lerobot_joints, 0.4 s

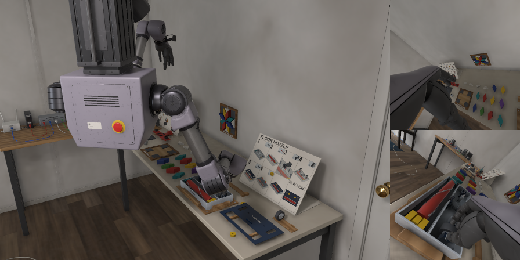R joints -4 24 91 51 -59 -49, 428 -347 65, 1 0 -100, 76 65 1, 12, tips 14 33 124, 22 60 125, 5 59 125, -12 43 56, -28 39 51. L joints 81 -21 66 164 111 -171, 643 -31 668, 0 0 -100, -100 0 0, 96, tips 15 12 123, 26 -105 124, 5 -106 125, -16 -106 122, -40 -102 103. Torso joints 785. Base. Camera -1100 -516 967, 92 18 -35, 19 -98 -2
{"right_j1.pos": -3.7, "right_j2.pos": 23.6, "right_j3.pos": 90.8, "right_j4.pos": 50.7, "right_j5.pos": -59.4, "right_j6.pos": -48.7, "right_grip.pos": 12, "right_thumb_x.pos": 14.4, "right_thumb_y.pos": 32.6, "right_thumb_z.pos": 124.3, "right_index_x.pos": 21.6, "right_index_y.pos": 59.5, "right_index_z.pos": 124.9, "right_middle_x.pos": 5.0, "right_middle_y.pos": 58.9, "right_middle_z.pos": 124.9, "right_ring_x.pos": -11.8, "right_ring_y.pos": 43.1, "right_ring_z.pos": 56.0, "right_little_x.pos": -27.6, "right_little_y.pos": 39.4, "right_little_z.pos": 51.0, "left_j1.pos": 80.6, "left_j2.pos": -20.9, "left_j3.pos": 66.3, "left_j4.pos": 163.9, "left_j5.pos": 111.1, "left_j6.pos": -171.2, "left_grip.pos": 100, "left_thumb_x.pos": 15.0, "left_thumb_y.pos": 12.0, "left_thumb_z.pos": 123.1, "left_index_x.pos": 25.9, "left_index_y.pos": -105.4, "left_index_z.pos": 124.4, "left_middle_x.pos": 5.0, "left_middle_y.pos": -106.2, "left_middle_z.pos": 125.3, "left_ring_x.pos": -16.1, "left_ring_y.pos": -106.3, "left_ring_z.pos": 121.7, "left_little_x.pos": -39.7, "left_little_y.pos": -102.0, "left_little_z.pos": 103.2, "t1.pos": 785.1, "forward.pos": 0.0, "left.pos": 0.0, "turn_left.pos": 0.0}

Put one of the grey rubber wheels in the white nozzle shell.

{"right_j1.pos": -3.7, "right_j2.pos": 23.6, "right_j3.pos": 90.8, "right_j4.pos": 50.6, "right_j5.pos": -59.4, "right_j6.pos": -48.7, "right_grip.pos": 16, "right_thumb_x.pos": 14.2, "right_thumb_y.pos": 30.4, "right_thumb_z.pos": 124.0, "right_index_x.pos": 21.6, "right_index_y.pos": 61.8, "right_index_z.pos": 125.0, "right_middle_x.pos": 5.0, "right_middle_y.pos": 60.9, "right_middle_z.pos": 125.2, "right_ring_x.pos": -11.7, "right_ring_y.pos": 43.2, "right_ring_z.pos": 56.1, "right_little_x.pos": -27.4, "right_little_y.pos": 39.5, "right_little_z.pos": 51.0, "left_j1.pos": 80.7, "left_j2.pos": -20.9, "left_j3.pos": 66.2, "left_j4.pos": 163.9, "left_j5.pos": 111.1, "left_j6.pos": -171.2, "left_grip.pos": 100, "left_thumb_x.pos": 15.0, "left_thumb_y.pos": 11.9, "left_thumb_z.pos": 123.1, "left_index_x.pos": 25.9, "left_index_y.pos": -105.4, "left_index_z.pos": 124.4, "left_middle_x.pos": 5.0, "left_middle_y.pos": -106.2, "left_middle_z.pos": 125.3, "left_ring_x.pos": -16.1, "left_ring_y.pos": -106.3, "left_ring_z.pos": 121.7, "left_little_x.pos": -39.7, "left_little_y.pos": -102.0, "left_little_z.pos": 103.2, "t1.pos": 785.1, "forward.pos": 0.0, "left.pos": 0.0, "turn_left.pos": 0.0}
